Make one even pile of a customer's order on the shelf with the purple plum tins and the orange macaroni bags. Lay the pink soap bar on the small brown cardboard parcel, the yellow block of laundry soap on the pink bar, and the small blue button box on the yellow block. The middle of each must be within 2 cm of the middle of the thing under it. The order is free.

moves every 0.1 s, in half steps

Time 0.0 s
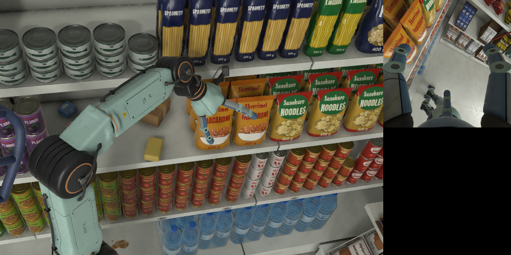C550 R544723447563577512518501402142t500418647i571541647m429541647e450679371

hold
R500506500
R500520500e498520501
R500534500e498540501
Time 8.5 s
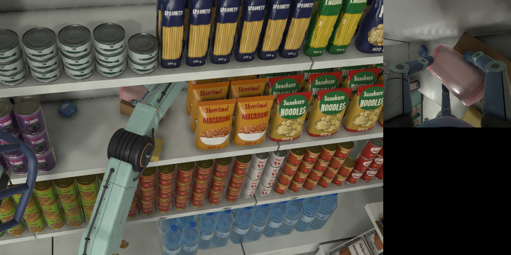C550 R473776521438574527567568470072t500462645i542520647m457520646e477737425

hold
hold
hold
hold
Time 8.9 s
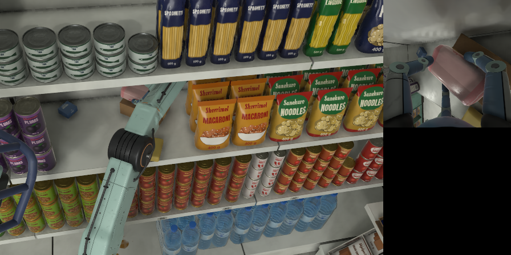C550 R474776522438574528567568469072t500462645i542520647m457520646e477737425

hold
hold
hold
hold
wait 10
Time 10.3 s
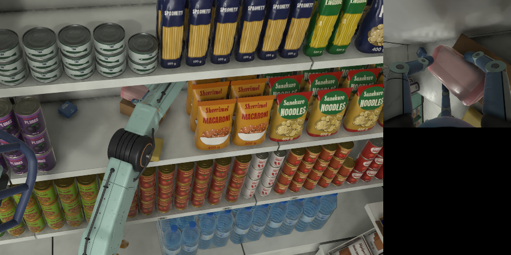C550 R474776522438574528567568469072t500462645i542520647m457520646e477737425

R512502505500504494500
R523506512499508490500
R525510510497508487500
R518512508497508484500
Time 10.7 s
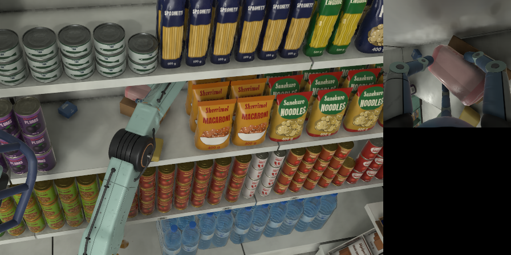C550 R478778524444578530570563465072t500462645i542520647m457520646e478738426

R508512503498506489500
R500514500
R500516500
R500516500
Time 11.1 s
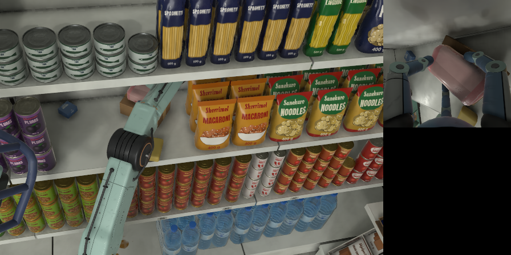C550 R479782524449581530572559463072t500462645i542520647m457520646e476737426

Rt500495500i492499499m508499499
Rt500485501i502505500m499505500
R500498500t500480501i509509500m492508500
R500496500t500484501i510509500m491509500
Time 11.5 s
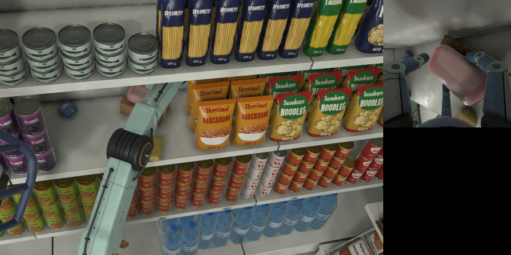C550 R478783524449581530572559463082t500453646i543523647m456522646e476737425

Rm493507500
Rm497503500
Ri501501500
hold
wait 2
